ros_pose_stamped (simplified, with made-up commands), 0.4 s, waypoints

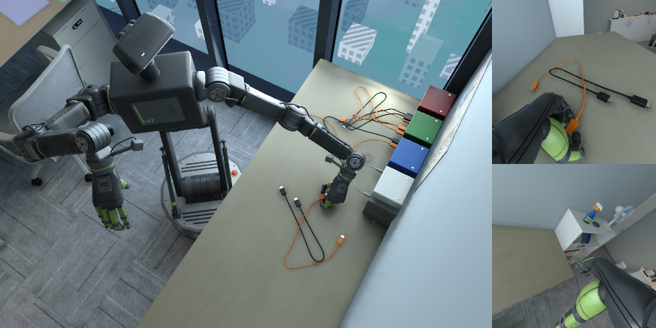R 502 -49 525, 0 0 -100, 100 0 0, 96, tips 15 -12 123, 21 106 124, 4 106 125, -13 107 122, -28 104 102. L 355 564 -1, -14 -46 -88, -96 28 1, 17, tips 17 -24 107, 17 -69 108, 7 -44 74, -10 -41 65, -21 -39 59. Base. Camera 924 322 1526, -45 -3 -89, 10 99 -8
right_pose: {position: {x: 0.5017, y: -0.0495, z: 0.5249}, orientation: {x: -0.707, y: -0.707, z: 0.001, w: 0.000}}
right_gripper: {position: 0.0960}
right_thumb: {thumb_x: 0.0149, thumb_y: -0.0120, thumb_z: 0.1231}
right_index: {index_x: 0.0211, index_y: 0.1057, index_z: 0.1242}
right_middle: {middle_x: 0.0040, middle_y: 0.1063, middle_z: 0.1253}
right_ring: {ring_x: -0.0125, ring_y: 0.1067, ring_z: 0.1216}
right_little: {little_x: -0.0282, little_y: 0.1044, little_z: 0.1022}
left_pose: {position: {x: 0.3545, y: 0.5641, z: -0.0015}, orientation: {x: 0.582, y: -0.774, z: 0.144, w: 0.201}}
left_gripper: {position: 0.0172}
left_thumb: {thumb_x: 0.0170, thumb_y: -0.0243, thumb_z: 0.1068}
left_index: {index_x: 0.0169, index_y: -0.0693, index_z: 0.1078}
left_middle: {middle_x: 0.0066, middle_y: -0.0436, middle_z: 0.0736}
left_ring: {ring_x: -0.0102, ring_y: -0.0411, ring_z: 0.0646}
left_little: {little_x: -0.0214, little_y: -0.0387, little_z: 0.0590}
base: {forward: 0.0000, left: 0.0000, turn_left: 0.000}

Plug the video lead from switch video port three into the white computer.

left_pose: {position: {x: 0.3546, y: 0.5648, z: 0.0196}, orientation: {x: 0.582, y: -0.774, z: 0.144, w: 0.201}}
left_gripper: {position: 0.0173}
left_thumb: {thumb_x: 0.0170, thumb_y: -0.0237, thumb_z: 0.1068}
left_index: {index_x: 0.0166, index_y: -0.0698, index_z: 0.1078}
left_middle: {middle_x: 0.0066, middle_y: -0.0437, middle_z: 0.0736}
left_ring: {ring_x: -0.0102, ring_y: -0.0400, ring_z: 0.0656}
left_little: {little_x: -0.0209, little_y: -0.0387, little_z: 0.0598}
